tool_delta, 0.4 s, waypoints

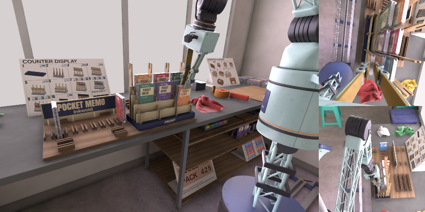R 134 157 775, -15 96 24, -52 -29 80, 16. Base. Camera 354, 1 34 94, 100 -4 0

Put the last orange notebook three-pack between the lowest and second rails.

R502499515498500500497 B500500500
